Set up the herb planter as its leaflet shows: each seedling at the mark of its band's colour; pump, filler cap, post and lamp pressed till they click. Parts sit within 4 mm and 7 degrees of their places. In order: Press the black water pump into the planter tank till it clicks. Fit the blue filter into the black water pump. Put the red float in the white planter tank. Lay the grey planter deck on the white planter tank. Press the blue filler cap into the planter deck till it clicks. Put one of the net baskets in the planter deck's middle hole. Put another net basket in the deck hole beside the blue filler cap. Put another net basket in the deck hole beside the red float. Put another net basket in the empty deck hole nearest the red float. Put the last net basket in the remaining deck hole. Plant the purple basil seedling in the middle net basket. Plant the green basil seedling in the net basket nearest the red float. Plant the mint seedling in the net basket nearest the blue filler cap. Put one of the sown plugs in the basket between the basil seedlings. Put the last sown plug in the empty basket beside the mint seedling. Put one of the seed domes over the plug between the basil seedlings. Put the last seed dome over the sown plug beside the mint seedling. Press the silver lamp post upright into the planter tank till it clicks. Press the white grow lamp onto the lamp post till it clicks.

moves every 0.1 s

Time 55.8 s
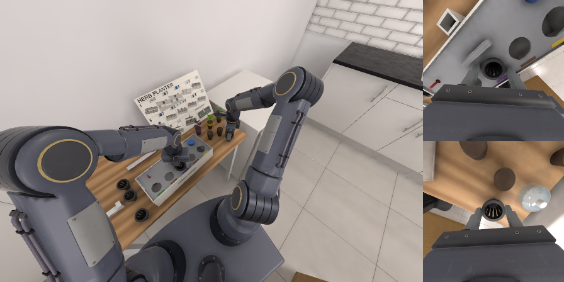C554 R528666380500600500522500598053e557555330 L463657325500600500600500504064e441545272

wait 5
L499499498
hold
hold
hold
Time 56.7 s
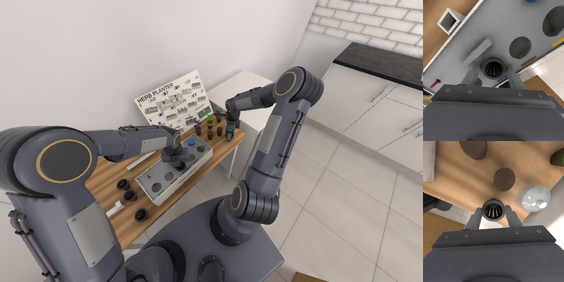C554 R528666380500600500522500598053e557555330 L462657325500600500600500504064e441544272

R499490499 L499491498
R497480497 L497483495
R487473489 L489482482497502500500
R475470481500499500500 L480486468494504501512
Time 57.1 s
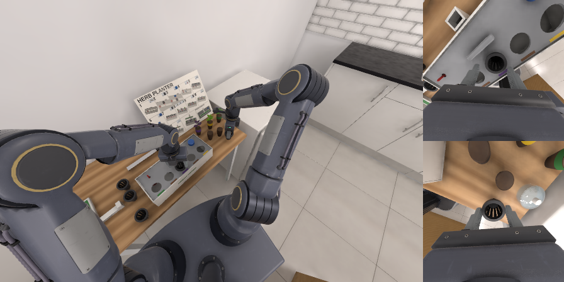C554 R526661379500600500522500598053e557551325 L461653323500600499600500504064e438542267

R467472476500496500500 L473492459492505501500
R463474473500493500500 L470497454490506501500
R464474473500491500500 L470500454489507501500
R464473473500491500500 L470502453488507501500
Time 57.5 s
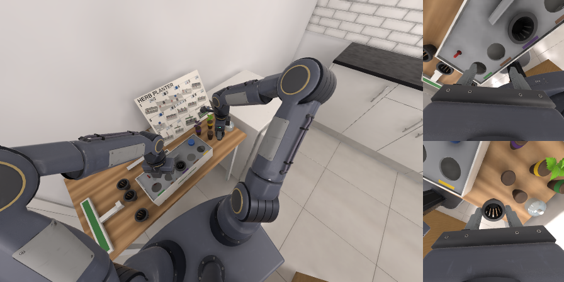C554 R512649369500600501515499599053e553544318 L450650305498599487600501495076e431538258

R462477471499491500500 L470503453488507501500
R460484471499491500500 L470503454489506501500
R461492472500492500500 L470504454489506501500
R465498474500493500500 L471506455489507502500
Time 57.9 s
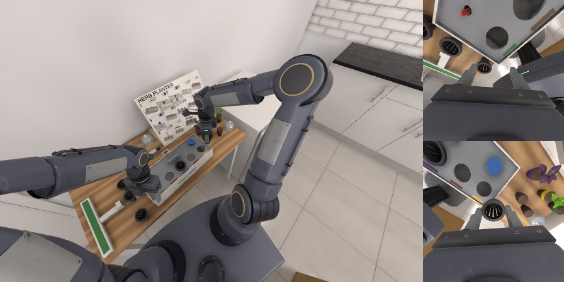C554 R495640357500600500501500600053e549542317 L437651285495595470599501485076e425537252

R477508482 L476512463492505502500
R489518490 L483517472495503501500
R496523497e495510515 L491518485
R499523499 L497515496
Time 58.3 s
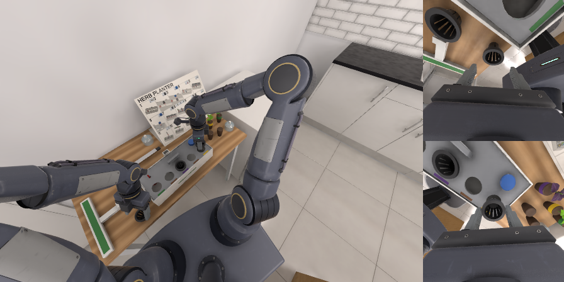C554 R486647351500600500496500600053e545544322 L427658271491592461598500478076e422538254

R501523499 L500508499
R501521499 L501502499500500500500
R500515499
R500509500
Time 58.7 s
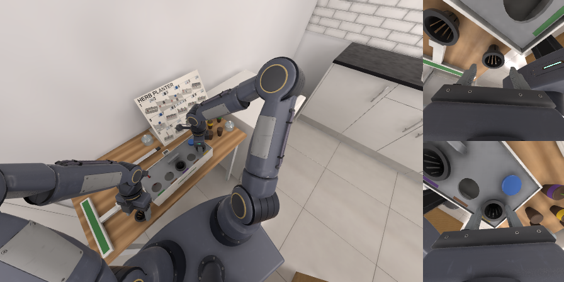C554 R487656351500600500496500600053e542547326 L427661270491591460598500478076e422539256

R500504499
hold
R501499499
hold
hold
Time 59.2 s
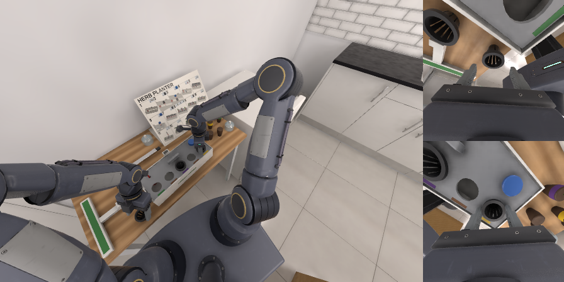C554 R487657351500600500496500600053e542548327 L427661271491591461598500478076e422539256

hold
R500499499500500500514 L499505500
R500499499500500500511 L498510500
L498510500
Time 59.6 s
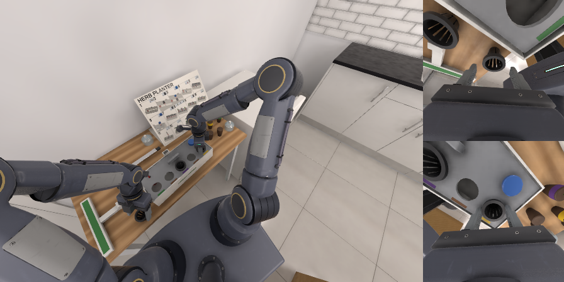C554 R487657351500600500496500600053e542548327 L427663271491591460598500478076e422540258

L500506499500500500467
L501504499
L500503499
hold
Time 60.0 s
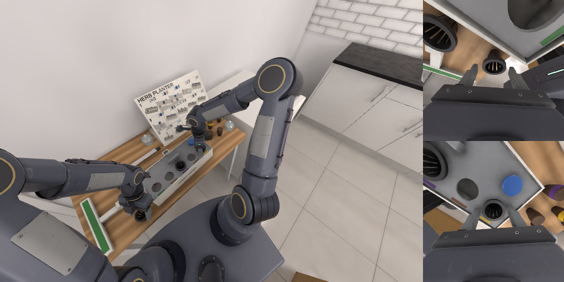C554 R487657351500600500496500600064e542548327 L426665271491591460598500478063e422541261

hold
hold
hold
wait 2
R500490500 L501490499
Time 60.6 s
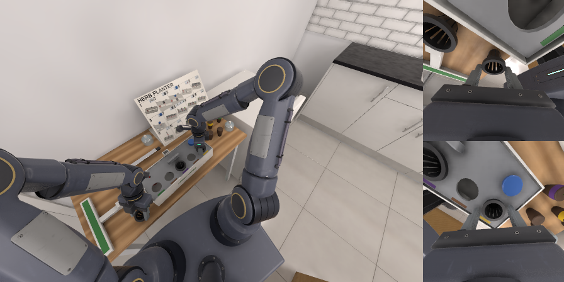C554 R487657350500600500496500600064e542548327 L426665271491591460598500478053e422541261

R502480504 L501478501
R507474517 L502466507
R513475532500500500510 L503459514
R516481542 L506457521
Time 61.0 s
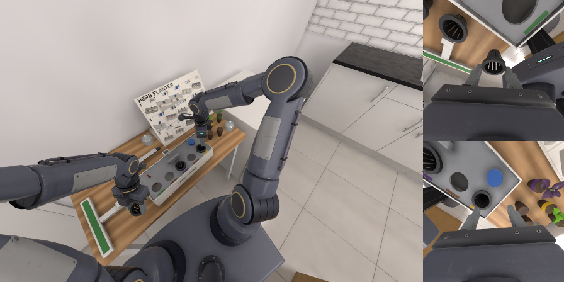C554 R490646361500600500496500600064e546546324 L428649276491592461598500478053e422536250

R517487547500501500500 L510460527
R518493548 L516471533
R519494549501501500500 L521481538e514504522
R520495547501501500500 L521494535
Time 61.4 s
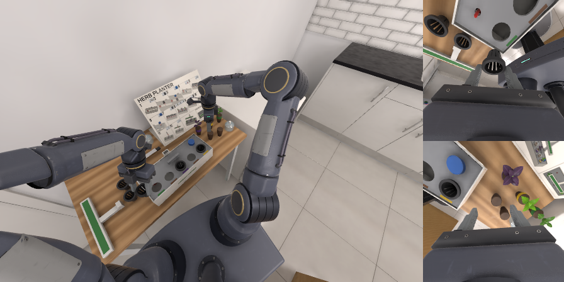C554 R497643380500600500497500600074e547551329 L434639288491591460598500478053e426536252

R520495548 L518503530
R520494548501501500500 L510513518
R519493548501502500500 L504520506
R520493546 L500523499
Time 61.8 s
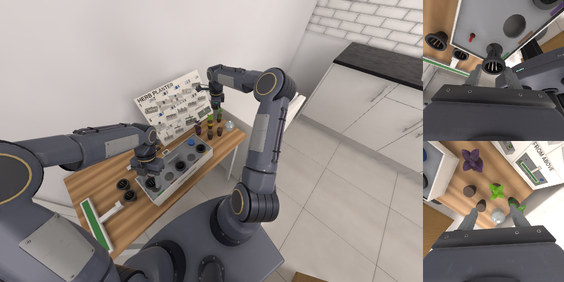C554 R507641404499600500499500600074e546559337 L439645297491591460598500478053e429540262

R519496545500501499500 L500524499
R516503537 L500523499
R511510527 L499521499
R506513514 L499515498
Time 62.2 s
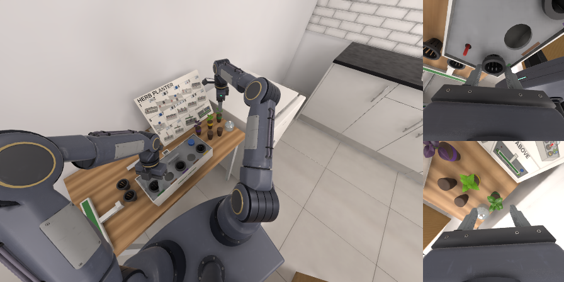C554 R513643418500600499500501600074e542571346 L439655297491591460598500478053e430543268

R501513503 L500508498
R499507499 L500503499
hold
L499500499
R500499498
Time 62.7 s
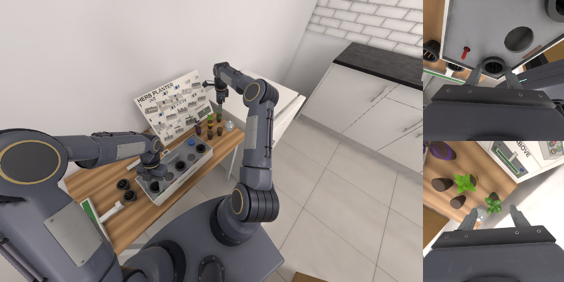C554 R513646419500600500500500600074e542573347 L439656297491591460598500478053e430544269

hold
L500499499500500500515
L500499499500500500511
hold
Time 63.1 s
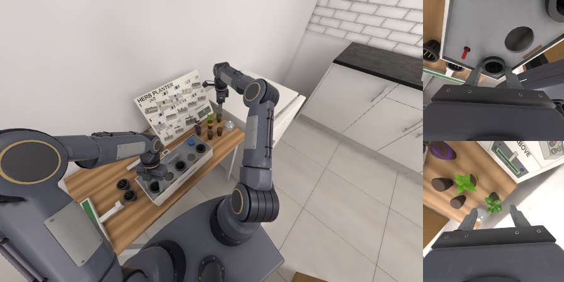C554 R514646419500600500500500600074e542573347 L439656297491591460598500478061e430544269

hold
L500498499
L500491501501499500500
L498484502503498500500
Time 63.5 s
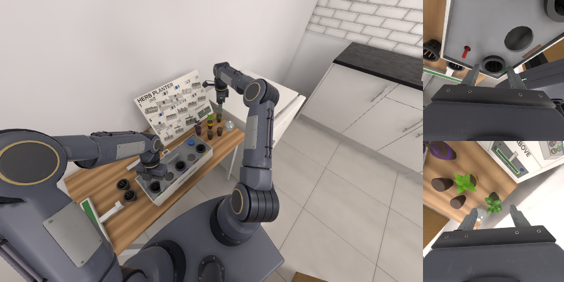C554 R514646419500600500500500600074e542573347 L439655297491591460598500478064e430544268

L486481499507496500500
L472481494511494499512
L460487490513492498500
L456495489514491498500
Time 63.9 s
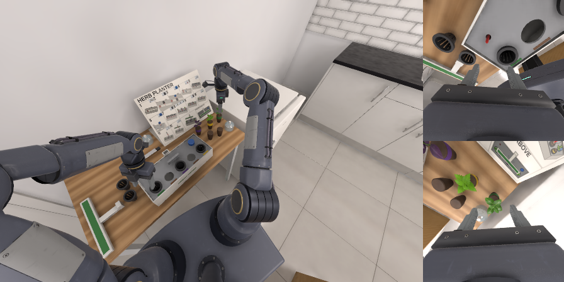C554 R513646419500600500500500600074e542573347 L428647296496596474599501487064e423538254

L455505489514491499500
L457513490514492499500
L469523493513493499500
L481529496511493500500
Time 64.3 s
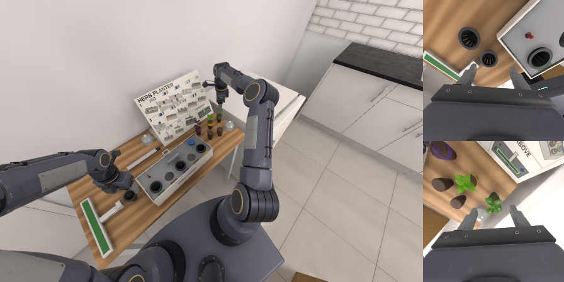C554 R514646419500600500500500600074e542573347 L411653293500600494600500500076e416537243

L491526497507496500500
L498516499
R500499499 L500508499
hold
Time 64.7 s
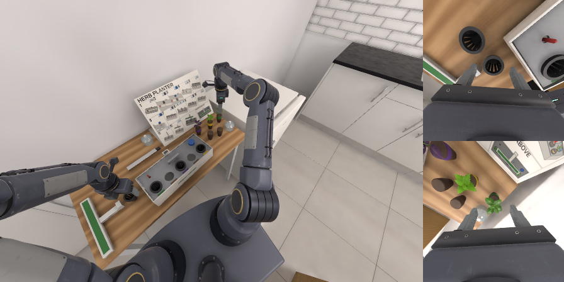C554 R514646419500600500500500600074e542573347 L408661292500600500600500504076e414539247

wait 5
L500499500
hold
L500500499
hold
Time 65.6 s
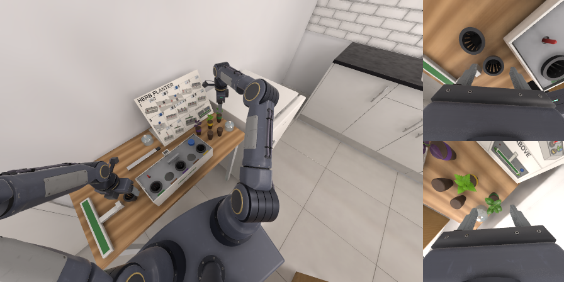C554 R513646419500600500500500600074e542573347 L408661292500600500600500504076e414539247

L500501499
L500505499500499500500
L500509499
L500510499
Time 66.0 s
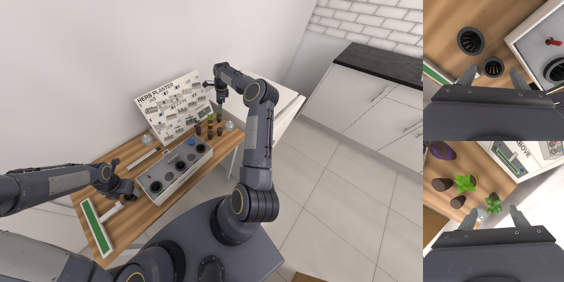C554 R513646419500600500500500600074e542573347 L408664292500600500600500504076e413540249

L500507499500500500467
L500504499
L500502499
L500501499
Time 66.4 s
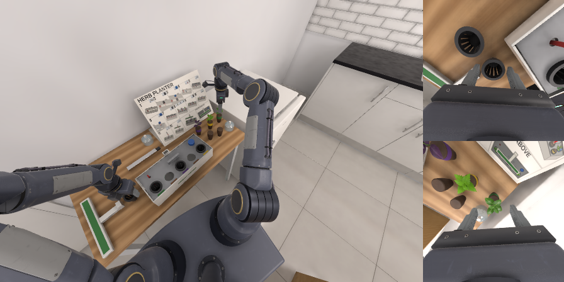C554 R513646419500600500500500600074e542573347 L408666292500600500600500504055e413541251

hold
hold
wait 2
L500489499
L501476499
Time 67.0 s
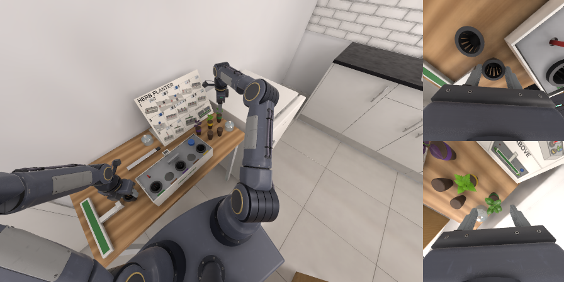C554 R514646419500600500500500600074e542573347 L408664292500600500600500504051e413540250

L505462500
L510454502
L520456506
L531463511
